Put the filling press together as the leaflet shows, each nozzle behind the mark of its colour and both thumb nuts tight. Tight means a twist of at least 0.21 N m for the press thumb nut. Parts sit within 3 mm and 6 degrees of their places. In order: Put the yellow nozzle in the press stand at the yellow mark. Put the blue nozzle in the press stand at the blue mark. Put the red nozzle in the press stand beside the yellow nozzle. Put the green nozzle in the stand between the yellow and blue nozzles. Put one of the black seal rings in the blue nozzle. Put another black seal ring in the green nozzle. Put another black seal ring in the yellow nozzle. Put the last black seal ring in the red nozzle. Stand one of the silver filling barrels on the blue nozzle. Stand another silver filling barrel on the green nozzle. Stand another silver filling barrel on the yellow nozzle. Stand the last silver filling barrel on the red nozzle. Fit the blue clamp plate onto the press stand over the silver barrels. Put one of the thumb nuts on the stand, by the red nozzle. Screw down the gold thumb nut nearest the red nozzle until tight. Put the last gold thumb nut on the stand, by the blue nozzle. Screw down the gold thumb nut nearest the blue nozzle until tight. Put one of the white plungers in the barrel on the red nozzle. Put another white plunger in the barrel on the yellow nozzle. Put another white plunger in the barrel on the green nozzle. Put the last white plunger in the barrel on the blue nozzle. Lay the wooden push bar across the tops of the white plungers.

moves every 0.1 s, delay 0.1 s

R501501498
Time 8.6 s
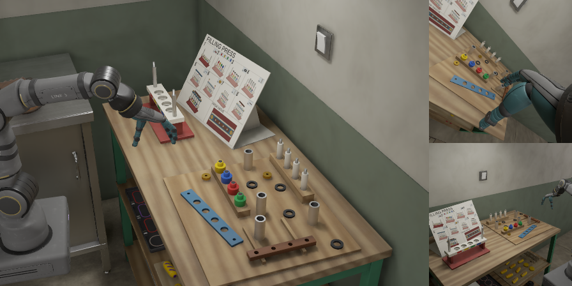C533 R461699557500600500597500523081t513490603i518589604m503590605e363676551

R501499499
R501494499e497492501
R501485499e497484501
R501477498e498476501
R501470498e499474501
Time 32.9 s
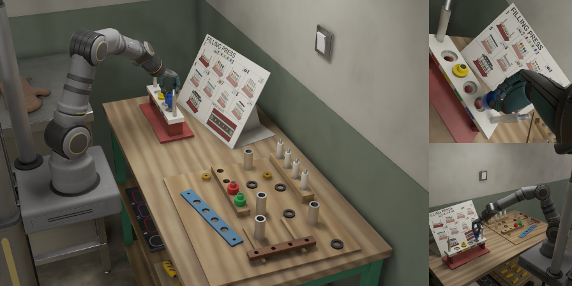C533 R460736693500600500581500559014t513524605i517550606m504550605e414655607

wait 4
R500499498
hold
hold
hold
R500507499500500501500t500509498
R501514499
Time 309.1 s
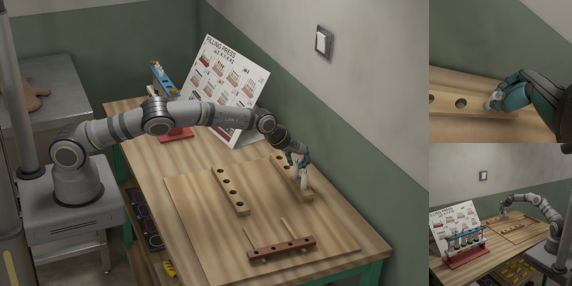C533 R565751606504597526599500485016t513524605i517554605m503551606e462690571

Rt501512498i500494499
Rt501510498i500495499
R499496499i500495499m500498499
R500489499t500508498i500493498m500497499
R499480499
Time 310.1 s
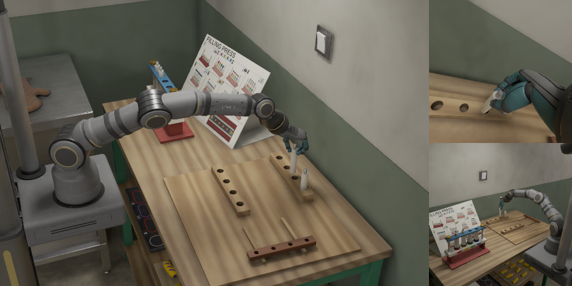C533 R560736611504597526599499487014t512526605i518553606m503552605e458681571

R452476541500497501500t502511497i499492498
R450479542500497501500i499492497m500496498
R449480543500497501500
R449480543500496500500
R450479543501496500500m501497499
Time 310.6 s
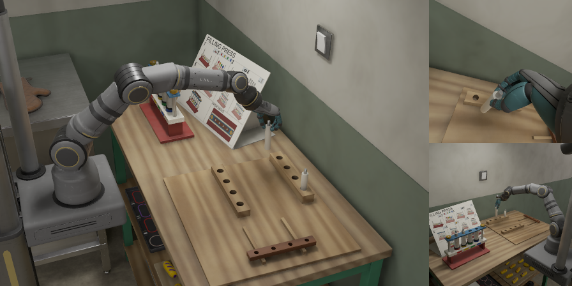C533 R539727629503597525600500491013t513526605i518553605m503551605e445665576

R450479543501496500500
R450480543500496501500
R449480543500496501500
R449480543500497501500
R450479543500497500500
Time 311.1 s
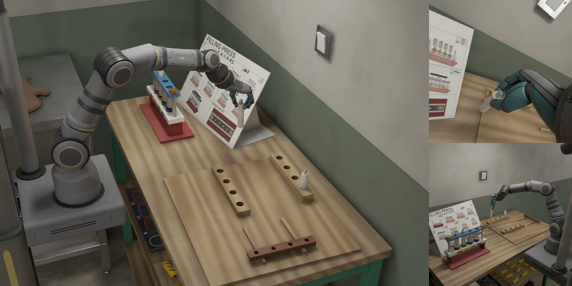C533 R518718648501597526600500497013t513526605i518553605m504551605e433658581

R450480543500497500500
R450480543500496500500
R449480542500496500500e492499514
R449479543500496501500
R450479543500497501500
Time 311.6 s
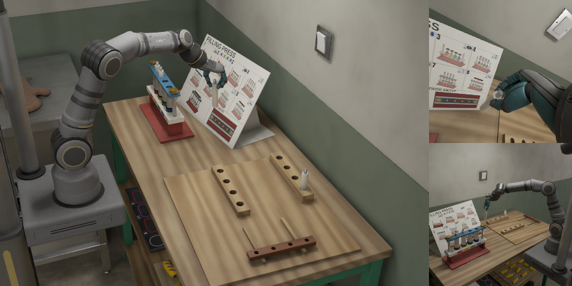C533 R496709668500597526600499502013t513526605i518553605m504551605e426655586

R450480543500497500500
R449480543500496500500
R449480542501496500500
R449480542501496500500
R449481542501497500500
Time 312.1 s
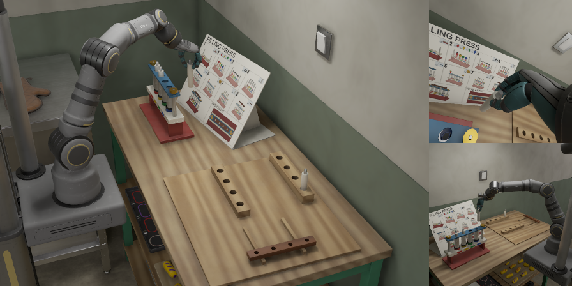C533 R475700687499597526600500507013t513526605i518553605m504551605e423657594

R451488542500497500500
R453499539500497500500
R461512531500497500500
R473523520
R486524509
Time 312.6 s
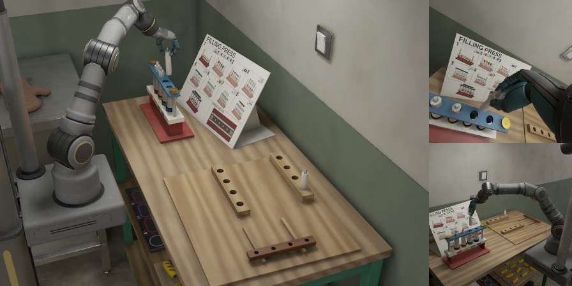C533 R457701703498597525599500511013t513526605i518553605m504551605e421662605

R494517502
hold
hold
hold
R500501497499499501500
R499503496498499502500
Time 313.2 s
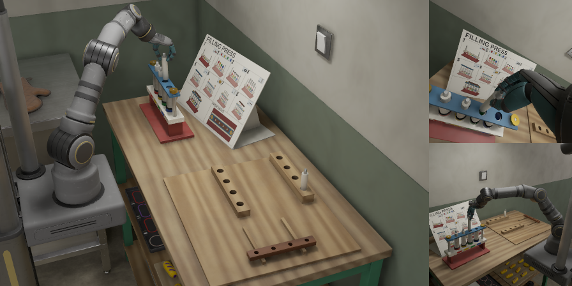C533 R456705704497597525599500511013t513526605i518553605m504551605e421663606

R499504496
R499504497
R499504497
hold
R499504497
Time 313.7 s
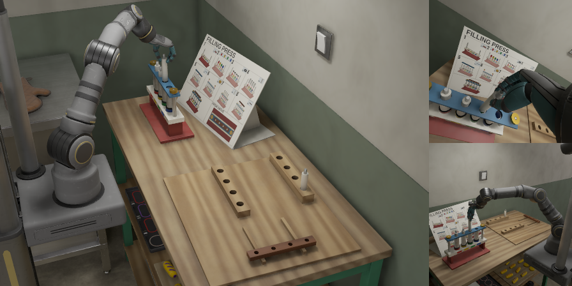C533 R456707704496597524599502512013t513526605i518553605m504551605e422663606

R500504497t500512497
R500505498
R500505498
R499506498
R499507498
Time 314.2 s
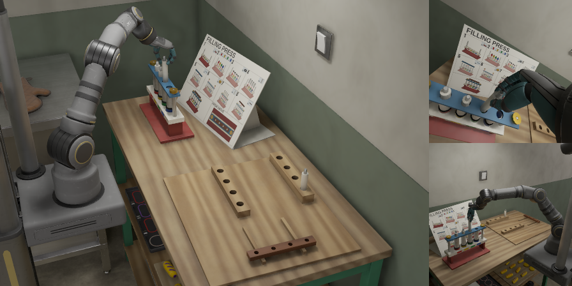C533 R456708704496597524599502512013t512526605i518553605m504551605e422663607

hold
hold
R499501497
hold
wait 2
R499503497
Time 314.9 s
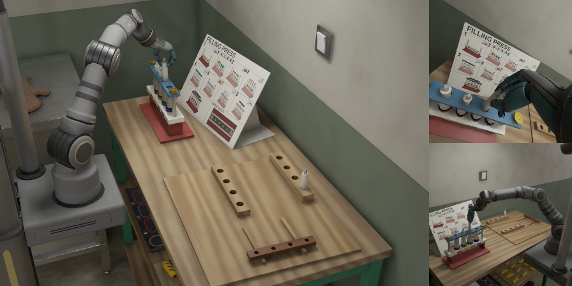C533 R456710704496597524599502512013t512526605i518553605m504551605e422663607

R499507497
R499513498
R499518498
R499523498500500500500e506510510
R499526497t502512496
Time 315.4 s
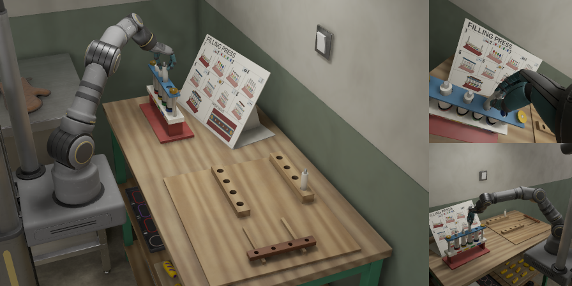C533 R456716704496597523599502512013t512526605i518553605m504551605e422664607

R500523497
R500517497
R500512497
R499509498
R499506498
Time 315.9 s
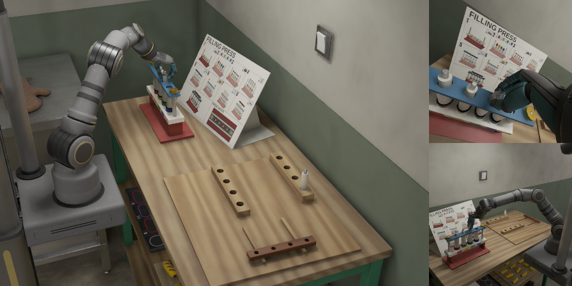C533 R456723704496597523599502512013t513527605i518553605m504551605e424665607

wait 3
Rt501506498i500496499m500498499
Rt499500500i500499500m500499500
Rt500499500i500501500m500501500
Rt500499500i500502500m500502500
Rt500498500i500503500m500503500
Rt500498500i500503500m500504500
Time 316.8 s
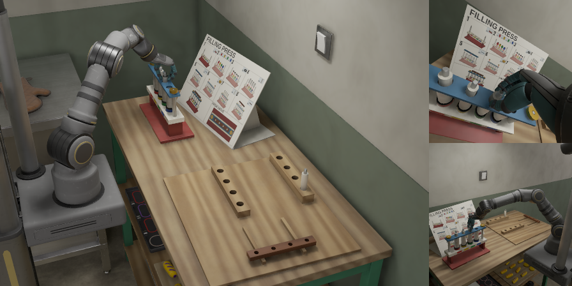C533 R456724704496597523599502512018t513524605i518556605m504553605e424665608

Rt500492500i500508500m500509500
Rm500508500
Ri500504500
hold
hold
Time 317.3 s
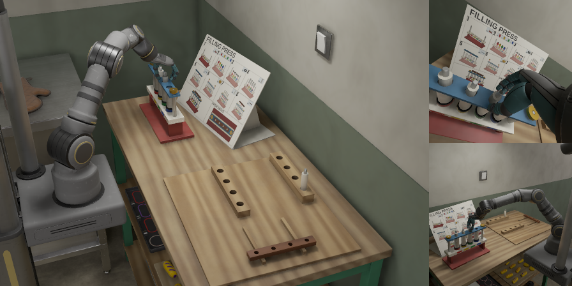C533 R456724704496597523599502512033t513517605i518563605m504562605e424665608

hold
R499495497
R499486497
R502476495
R507468490500501500500
R518472480501503500500
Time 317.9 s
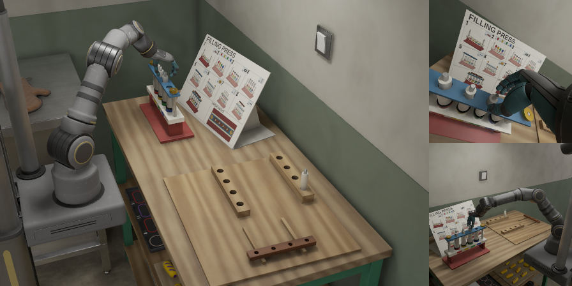C533 R457717703496597523599502511033t513516605i518563605m504562605e423664606

R530483467502505499500
R540497457502506499500
R545505452502507499500
R546508450502507500500
R546509450502508500500
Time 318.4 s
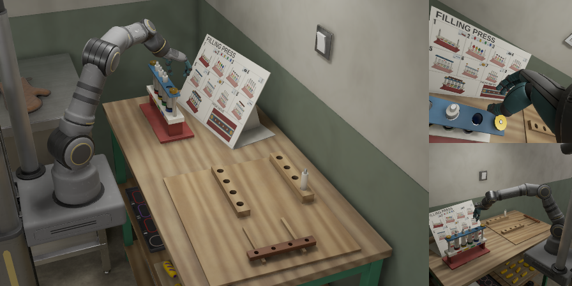C533 R473714688499596526600500503033t513516605i518563605m504562605e423657595

R547509450502508500500
R546509451502507499500
R547509450502507499500
R546509450502507499500
R547509450502507499500e512502490
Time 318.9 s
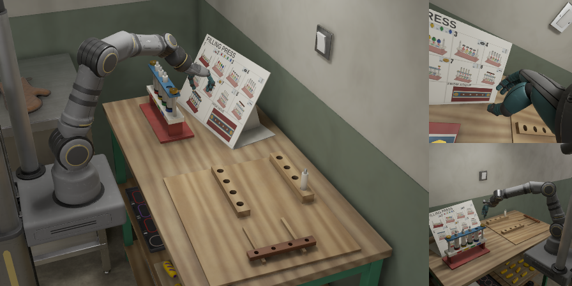C533 R493718667503596529600500492033t513516605i518563605m504562605e423654587

R546509451502507499500e514503491
R546509451502507499500
R546509451502508500500
R546509450502508500500
R547509450502508499500
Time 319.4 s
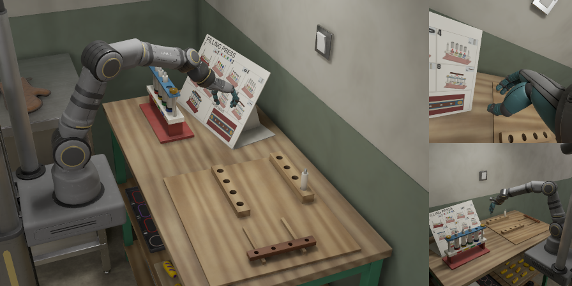C533 R513722647506595532598500481033t513516605i518563605m504562605e428655582

R546509451502507499500
R546509451502507499500
R546509451502507499500
R547509451502507499500
R547509451502507499500
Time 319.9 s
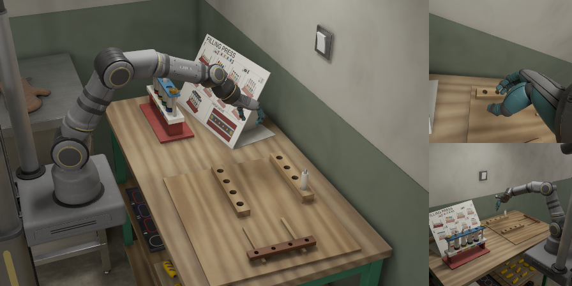C533 R534726627511594533596500471033t513516605i518563605m504562605e437660577

R547509451502507499500e529521488
R546509451502508499500
R546509451503508499500
R546511451503508499500
R546514451502507499500
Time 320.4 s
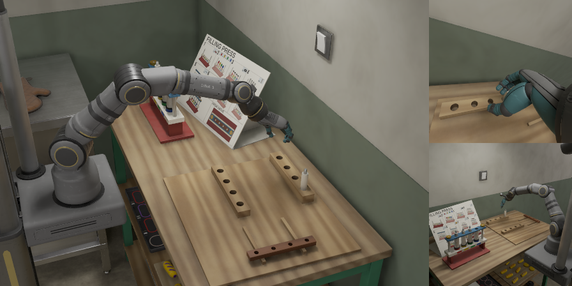C533 R554730607515592535592500461033t513516605i518563605m504562605e450670571

R543519455502507498500
R537527460502507498500
R528533470
R517536481501504499500
R508529490
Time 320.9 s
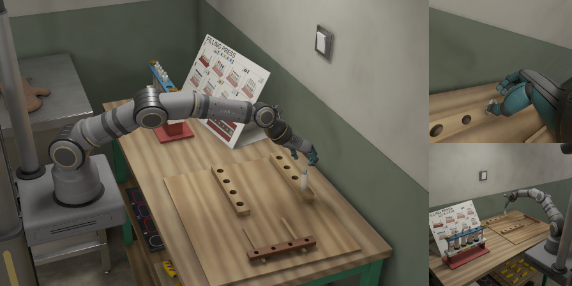C533 R569741592519591536588500453033t513516605i518563605m504562605e460685568

R503518496
R501507498
hold
hold
R498506499
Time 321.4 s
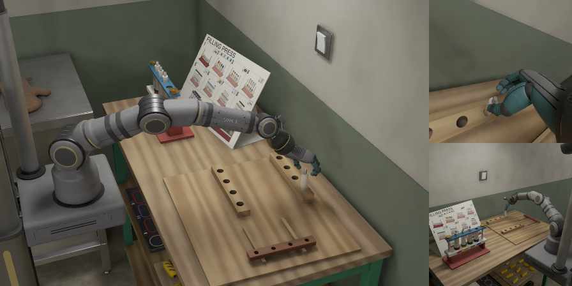C533 R570745591520591536588500452033t513516605i518563605m504562605e461687568

R497511499
R497515499
R499515499
R499511499
hold
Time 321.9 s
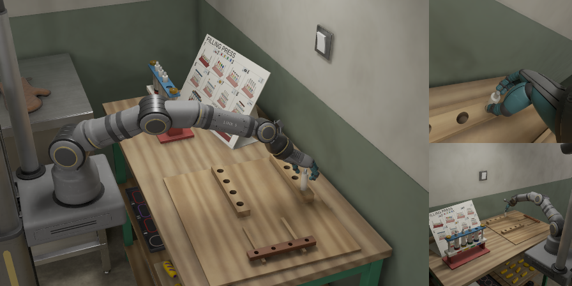C533 R569750591520591536588500452033t513516605i518563605m504562605e461688569

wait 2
Rt500506500i500497500m500497500
Rt500508500i500495500m500495500
Ri500495500m500495500
Rt500506500i500495500m500495500
Rt500505500i500495500m500495500
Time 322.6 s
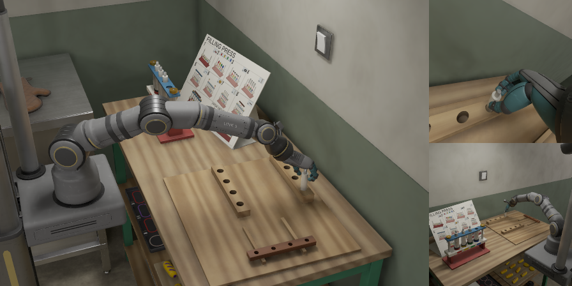C533 R569751591520591536588500452022t513523605i518558605m504558605e461688569

Rt500505500i500495500m500495500
Rt500502500m500495500
Rt500500499i500500499m500495500
Rt500504499i500497500m500499500
Rt501509498i500495499m500500499
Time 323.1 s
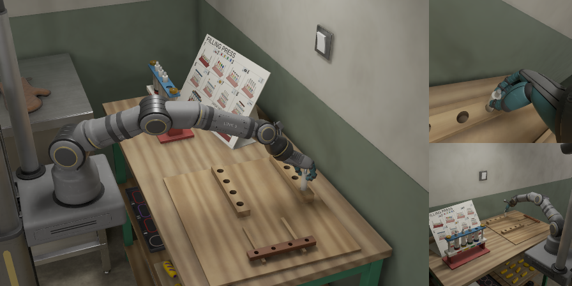C533 R569751591520591536588500452016t513525605i518555605m504552606e461688569

Rt501514496i499493498m500499498
Rt501511497i499494498
R500499499i499493498m500497499
R500493499
R500485499
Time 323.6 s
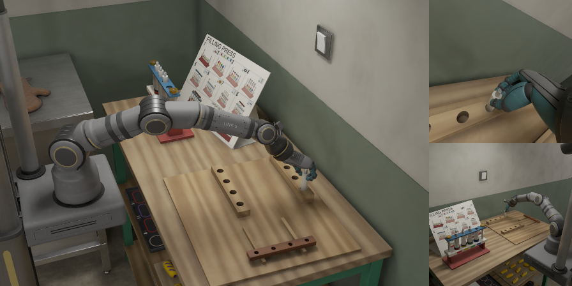C533 R569750591520591536588500452014t513527605i518555606m503553605e461688569

R499475499
R496468501i500492498
R486465510500499500500t501510497
R474464522500498500500e480465507
R462469533t501511497e472459511
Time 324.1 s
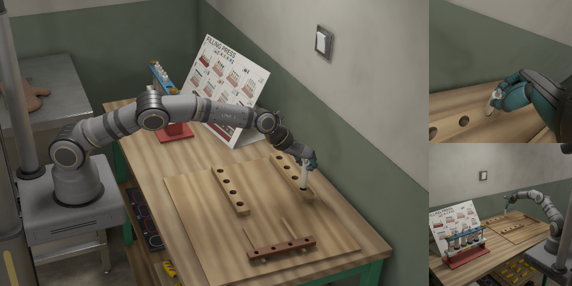C533 R567739594520591536588500453013t513527605i518554606m503553605e457680569

R454474540500498500500t501512497i499491498m500496499
R450478543500498501500t501512496i499491497
R449479544501497501500
R449480544
R449480544500497501500
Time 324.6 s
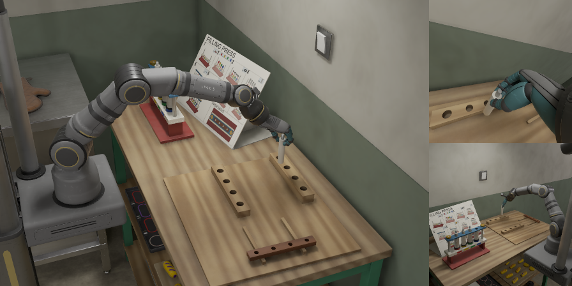C533 R548728611519591537590500455013t512527605i518554606m503552605e442663575

R449480545
R449480545500497500500
R449480545
R450480544500498500500
R450480544500498501500
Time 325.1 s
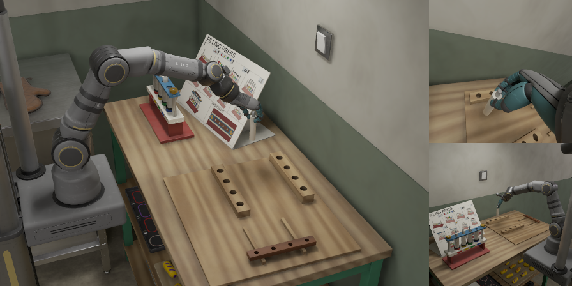C533 R526719631518591537591499458013t512527605i518554605m503552605e428655580

R450480544500497501500
R449480544
R449480544500497500500
R450480544
R450480544500497500500
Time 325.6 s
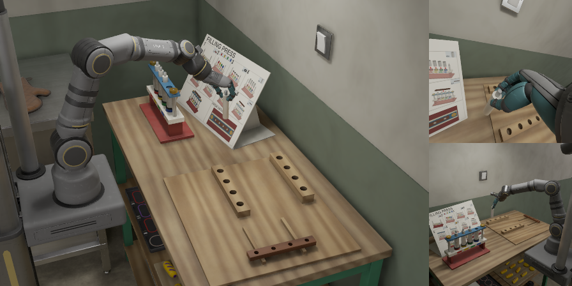C533 R505711651516591537592499461013t512527605i518554605m503552605e419652583

R450479544
R450480544500498501500
R449480544500498501500
R449480544500497500500
R449481544501497500500
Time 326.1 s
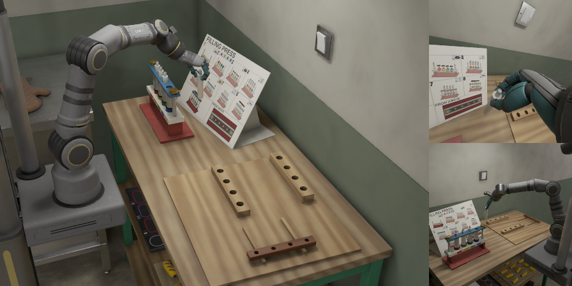C533 R484702671515591538593500464013t512527605i518554605m503552605e417653588

R450484543501497500500e509513530
R452493541
R456503537500498500500
R467517527
R480525516
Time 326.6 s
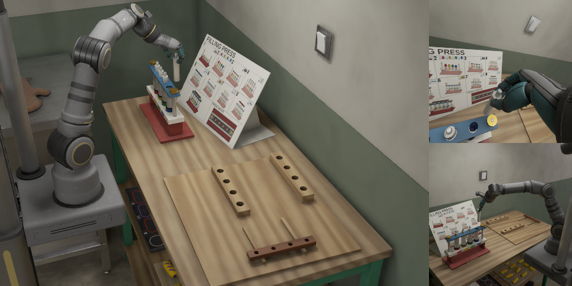C533 R464698689513591538595500467013t512527605i518554605m503552605e418657598

R491522506
hold
hold
hold
hold
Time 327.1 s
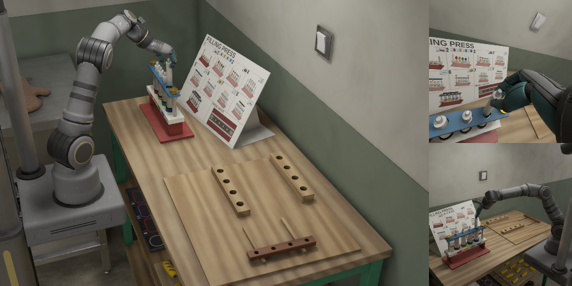C533 R460705692513591538595500468013t512527605i518554605m503552605e418658600

R499501497499500500500
R498503498497500501500
R498504498
R499504498
R499504497
R499503497
